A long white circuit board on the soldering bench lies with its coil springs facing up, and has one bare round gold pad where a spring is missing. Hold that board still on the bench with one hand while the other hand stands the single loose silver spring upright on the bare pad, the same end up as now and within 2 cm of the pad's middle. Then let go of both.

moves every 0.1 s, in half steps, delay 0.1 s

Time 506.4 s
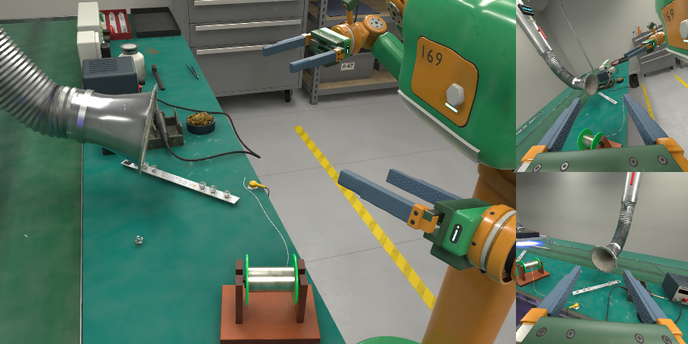C534 R508582460416506447446498584080e589598458 L530579361441511580578534553080e613588328

hold
R500506500 L500506500
R500520500e500518500 L500520500e500518500
R500536500e500536500 L500536500e500536500
R500546500e500544500 L500546500e500544500
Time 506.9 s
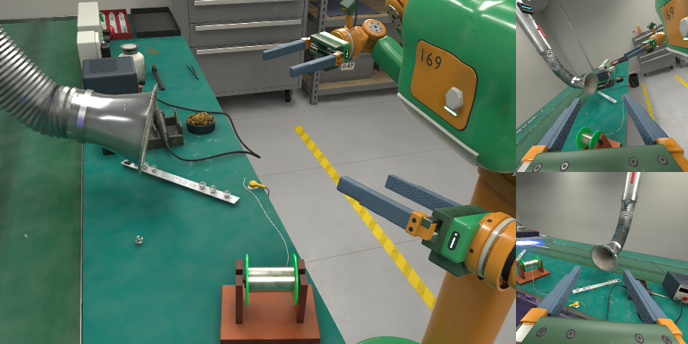C534 R508586460416506447446498584080e589599457 L530583361441511580578533553080e613589328

R500550500e499544497 L500550500e501544503
R500548500e499542497 L500546500e501544503
R500536500e501540503 L500536500e499540497
R500520500e501530507 L500520500e498528495
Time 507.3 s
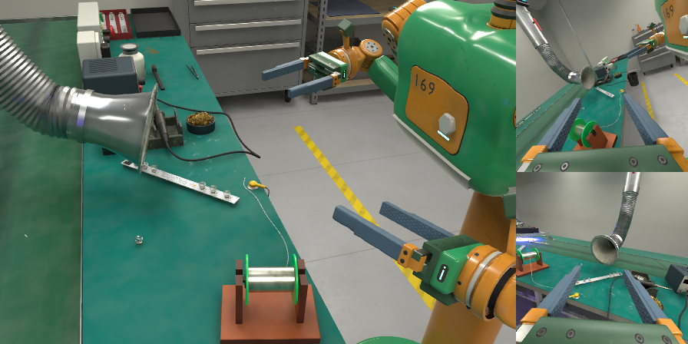C534 R508596460416506447446498584080e589609457 L530593361441510580578534553080e613599328

hold
hold
hold
hold
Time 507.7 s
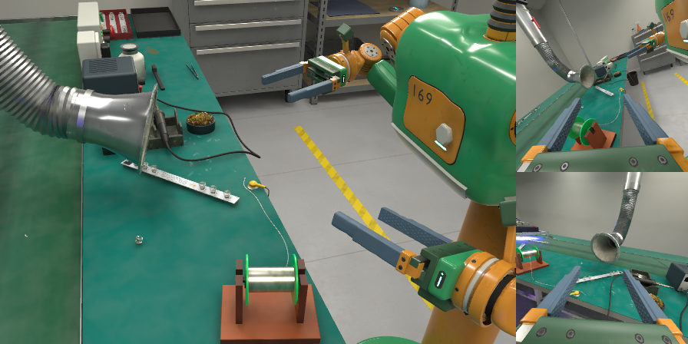C534 R508597460416506447446498584080e589613458 L530594361441511580578534553080e612603328

R497502501500500500489 L496502503500500500494
R487508496502500496500 L477508511498494495500
R474514489504502491480 L453514519497488487494
R455522482508502484500 L430518528496482482500
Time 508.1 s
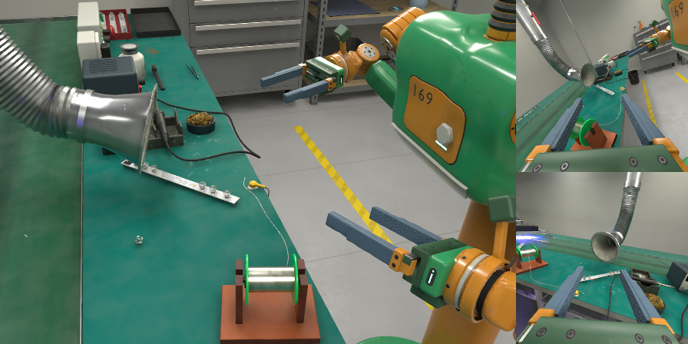C534 R506598460416507446446498584069e588613458 L528595362440512579577533554074e612603327

R443528476510502480489 L415522531495478479493
R436530472513502479500 L408522532496476478500
R435528474513502479488e449510530 L411520531496476478494e411498476
R435528474513504479500 L412520532496474480500e404524508
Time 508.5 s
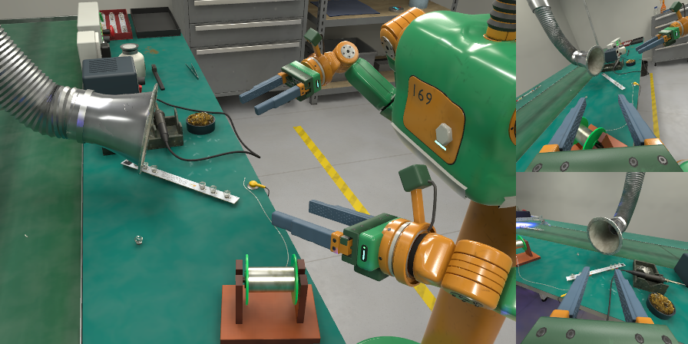C534 R493604454418524449447499585037e583614463 L508600370431526568572521566055e599599318

R437528473513504479489 L411520531496474480494e398534534
R439526474512504481500 L411522531496474480500e396532551
R439528474512504481488 L412526532499472479494
R439530474510504480500 L415530531499472479500
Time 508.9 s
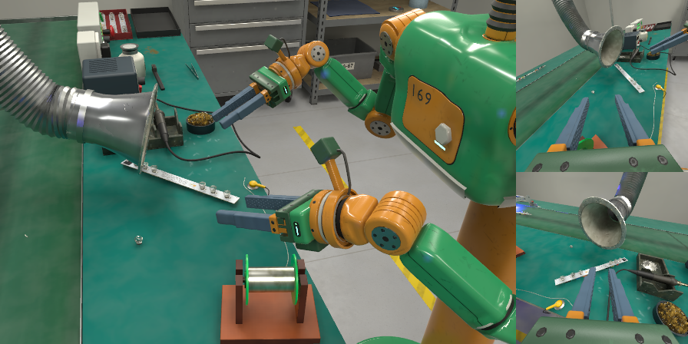C534 R478610448422541453448499586014e568615470 L488605377425538554562512578043e577605325

R441530475510502480489e418494495 L418534530499474479493
R445532477512502481500e418498472 L420540530498474481500
R449534477512504481500e426498456 L426546528498472481500
R457534479511502483500e440496454 L435548523500474482500
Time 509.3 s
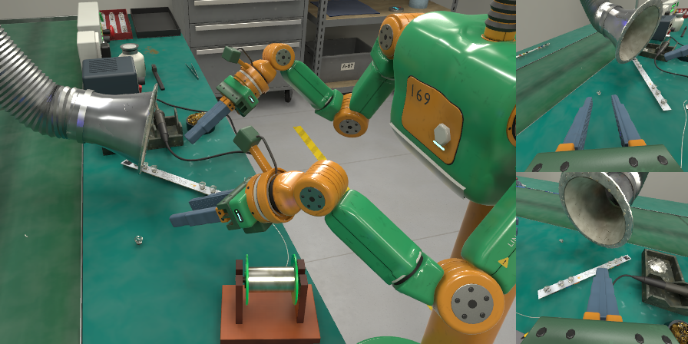C534 R464617442428556458450500586000e550615469 L469613384423551539547504588036e558606340

R467530481508502488500e455494460 L445546520500478487500
R478522487504502491500e469496469 L462538514499486493500
R487516489504502493500e478496478 L478528509
R496508494e488498487 L492514503
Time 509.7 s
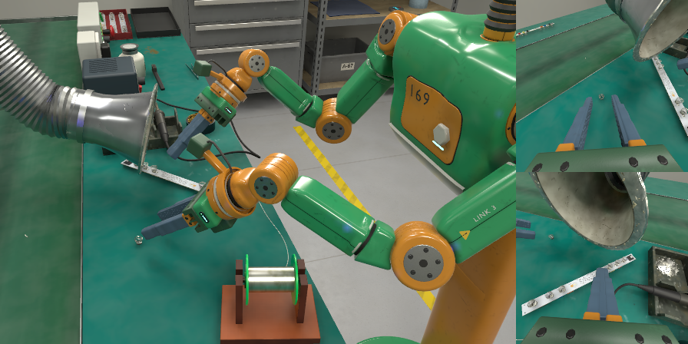C534 R457623439434564462451500587000e540613460 L457623388424558529535500594036e549603352

hold
R503498499 L503500499
hold
hold
hold
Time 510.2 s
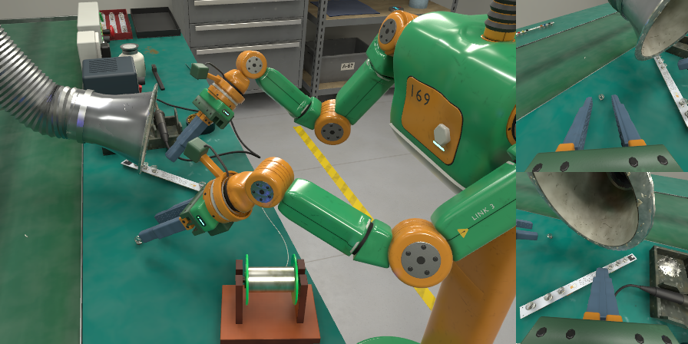C534 R456624438434565463451500587000e539613459 L456624389423558528535500594036e549603353

hold
R504498497 L504498497
hold
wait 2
R496506494 L495504502
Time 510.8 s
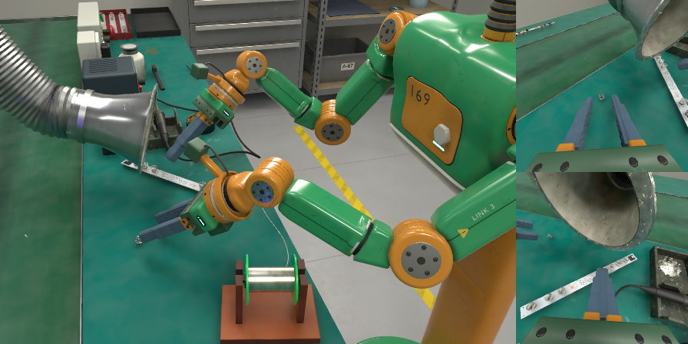C534 R457624438434565463451500587000e539614459 L457624388423558528535500594036e549603353

R492512489 L487508504
R490518488500498500500 L479514505
R492522489 L478520504500500500491
R496520494 L481522506
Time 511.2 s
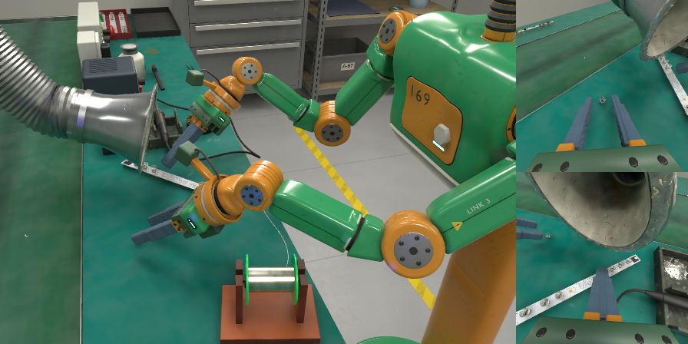C534 R454627436434565462450500587000e538614457 L452627390424558528535500594035e547601355

R501516498 L485520504500500500496
R503512499 L492516503e488484505
R501508498 L497510501e491488500
R503504499 L499504497e496492500
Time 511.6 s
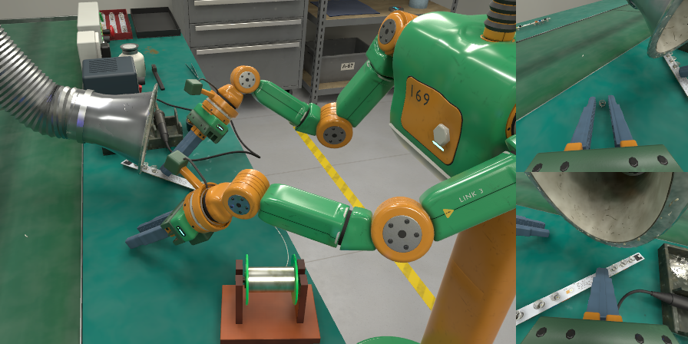C534 R454630436434565462450500587000e539614457 L449631391424558528535500594023e544597358

R503502499
hold
hold
L502500501500500500497
hold
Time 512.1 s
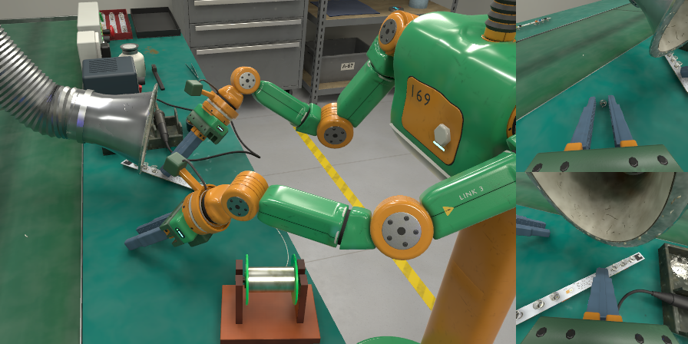C534 R454630436434565462450500587000e539614457 L449631391424558529535500594023e543596358

L503500499499500502497
L504498497500500500497
L503498499500500500497
L503500499502500501497
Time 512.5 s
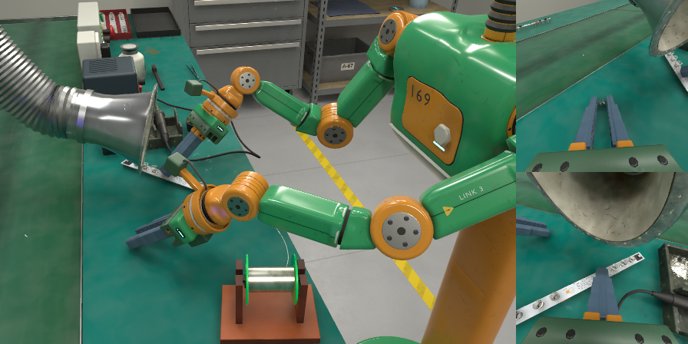C534 R454630436434565462450500587000e539614457 L449631391424558528535500594017e543596358

L503500499502500501497
L503498499500500500497
L503498499500500500497
L503500499500500500497
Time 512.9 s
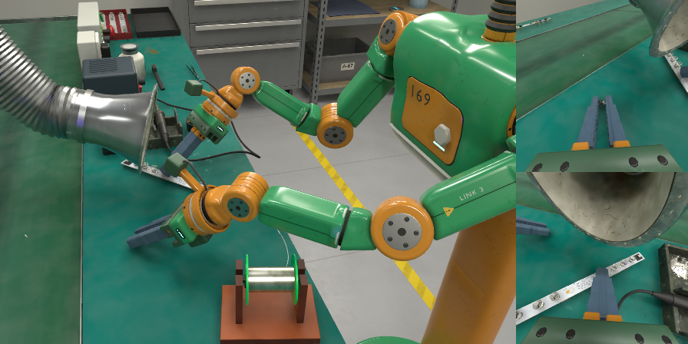C534 R454630436434565462450500587000e539614457 L449631391424558529535500594012e544596358

L502498501
L505486507
L511476519e499496493
L521470538500510500500
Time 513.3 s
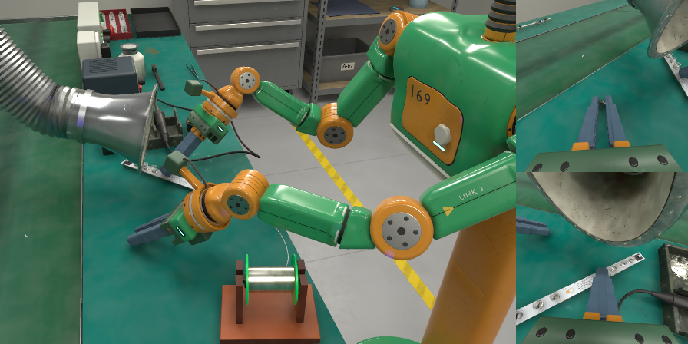C534 R454630436434565462450500587000e539614457 L449631391424558529535500594012e544596358

L530466557500520500500
L538470572500524500500
L542478581502528501500
R503502499 L542488586502530501500
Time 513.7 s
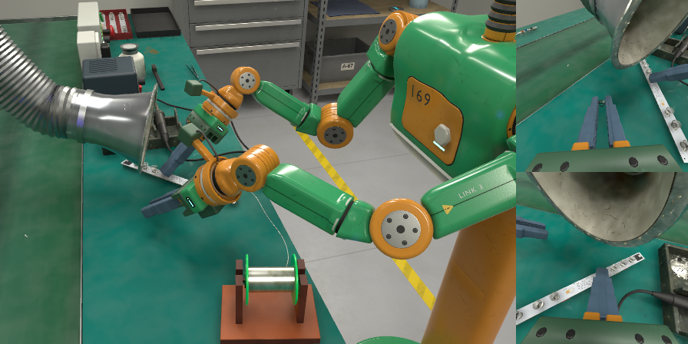C534 R454630436434565462450500587000e539614457 L455624403427558537545500589012e543596358

L541496588502530501500
L537504583502530501500e492488521
L532508574502528501500e490482520
L524510555500520500500e494486521
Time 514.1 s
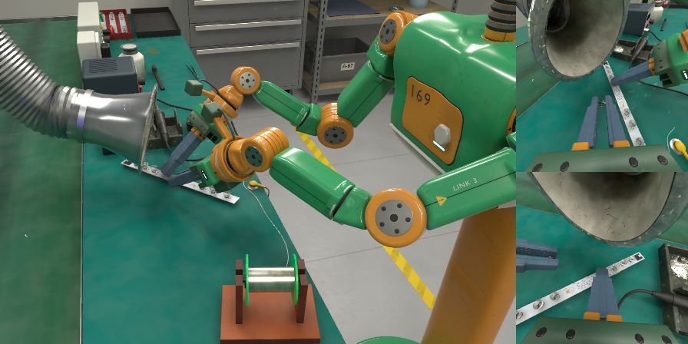C534 R454630436434565462450500587000e539614457 L463623422436557552563501577012e543595362

L514510534501514498500e496492521
L509506518e498496513
hold
L503500499
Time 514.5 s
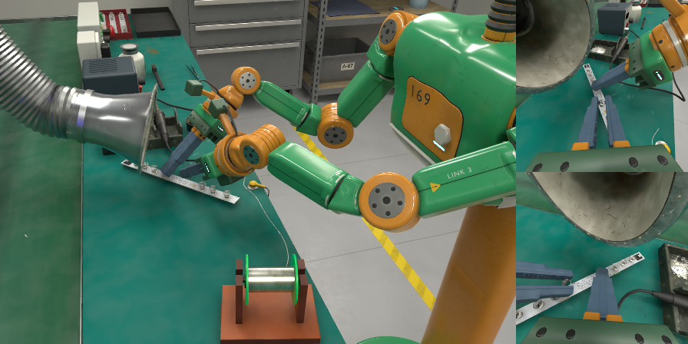C534 R454630436434565462450500587000e540614457 L466625431443558558571500570012e542594366

hold
L503500499
L504510497
L505518498
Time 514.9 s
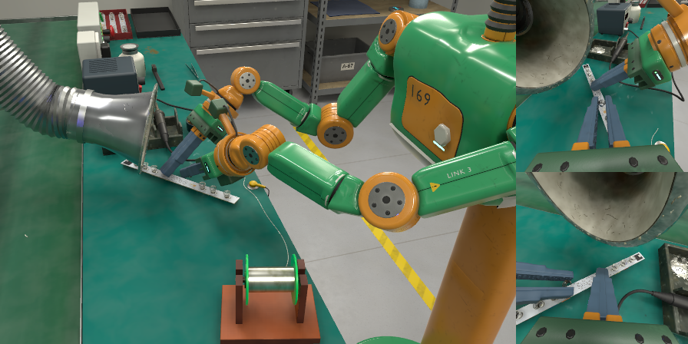C534 R454630436434565462450500587000e540614457 L466625431443558558571500570012e542593366

L504518497
L504514497
L503510499
L503506499
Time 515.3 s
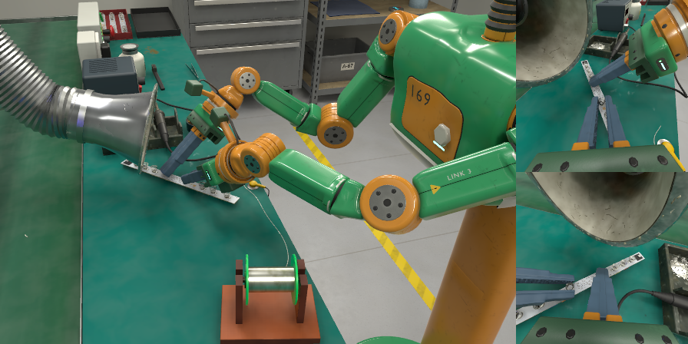C534 R454630436434565462450500587000e540614457 L466629431443558558571500570012e543595366

hold
hold
hold
L501502498
L501504498
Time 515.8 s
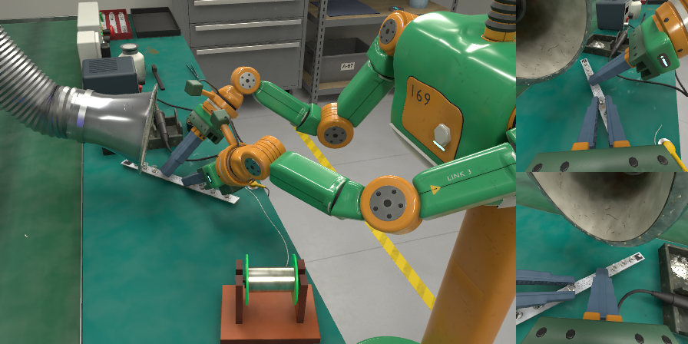C534 R454630436434565462450500587000e540614457 L467630431443558558571500570012e543595366

L503502499
hold
hold
L503502499
L503504499
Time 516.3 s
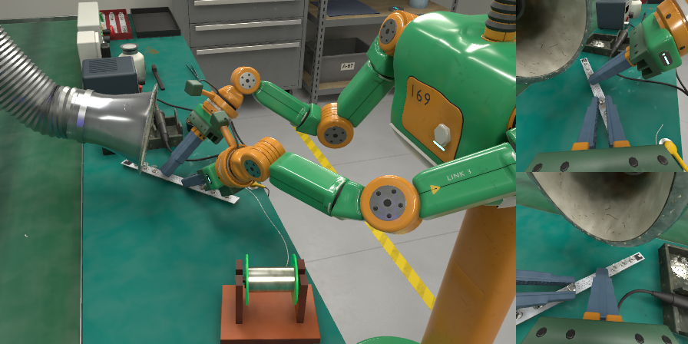C534 R454630436434565462450500587000e540614457 L467631431443558558571500570012e543595366

hold
hold
L503500499500500500500
hold
hold
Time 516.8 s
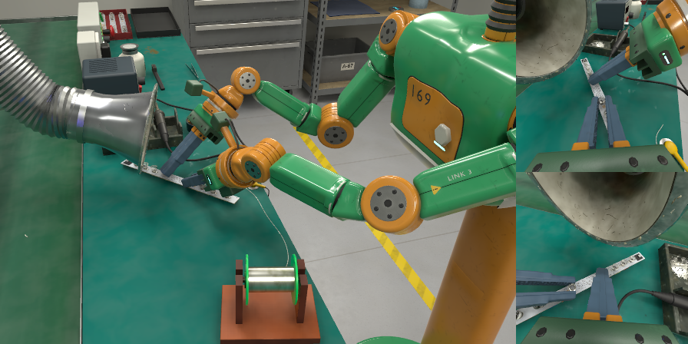C534 R454630436434565462450500587000e539614457 L467631431442557559571500570012e543595366

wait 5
L503500499500500500511
hold
hold
hold
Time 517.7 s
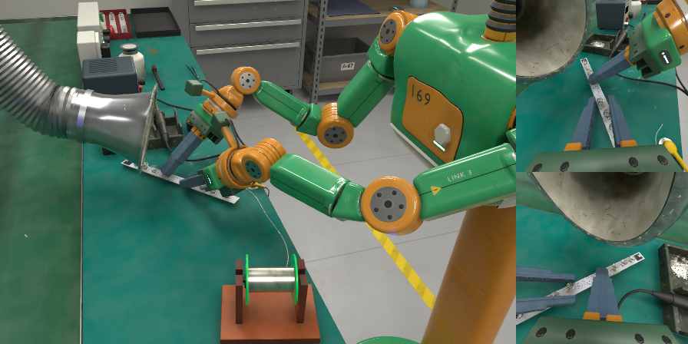C534 R454630436434565462450500587000e540614457 L467631431443557559571500570023e543595366

R503498499 L501494498
R503484499 L504482497
R504464502 L505466494
R512444508 L509448487
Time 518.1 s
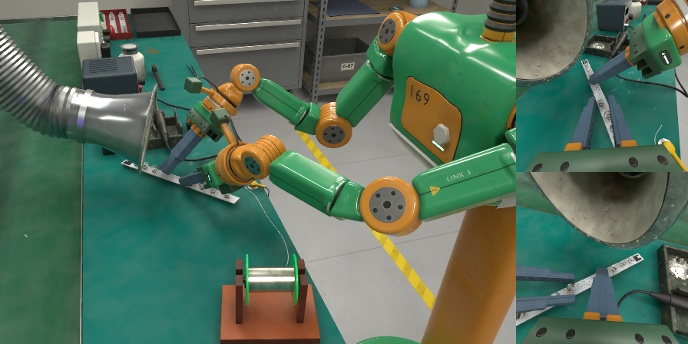C534 R454628436434565462450500587000e539614457 L467628430443557558571500570023e543595366

R519434516500500500536 L513438478500502500517
R524438523 L518440469
R525448526500500500540 L520450465500500500519
R523462525500500500525 L516462468
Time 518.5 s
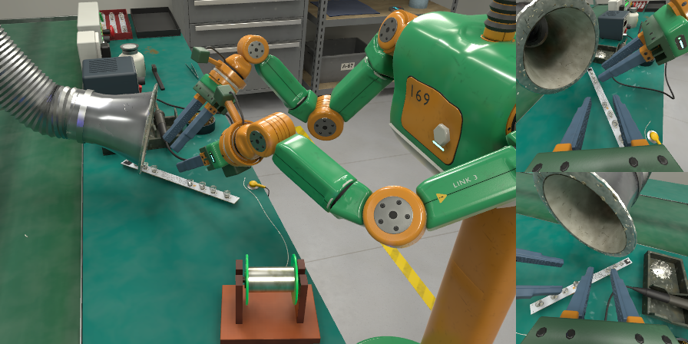C534 R458615440434565462451500587042e535611459 L469616425443557558572501570050e542594359

R520474519 L513476475
R511486510 L509488487
hold
R503500499
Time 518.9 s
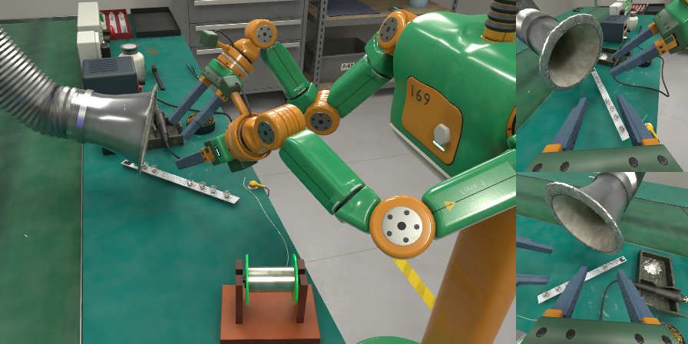C534 R461611444434565462451500587056e534610462 L471611421443557558572501570056e542593353

hold
hold
hold
hold
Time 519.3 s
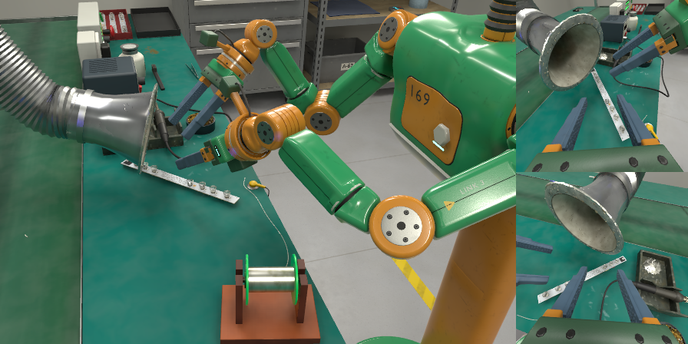C534 R461611444434565462451500587056e534610462 L471611421443557558572500570056e542593353

hold
hold
hold
hold
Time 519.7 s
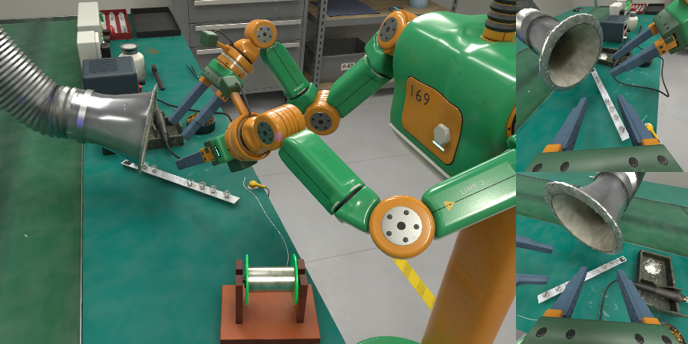C534 R461611444434565462451500587056e534610462 L471611421443557558572500570056e542593353

done
